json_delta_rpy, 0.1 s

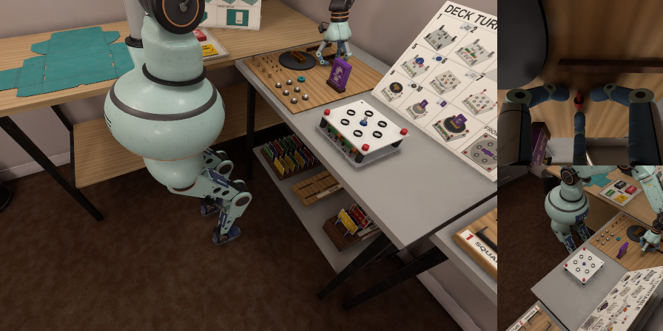R 553 17 815, 1 -22 -97, 87 -48 12, 37, tips 0 -26 133, 22 12 132, -25 14 132. Base. Camera -160 -632 1278, 30 56 -77, 89 -45 2

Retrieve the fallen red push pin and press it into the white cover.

{"arm": {"grip": 0.27}}
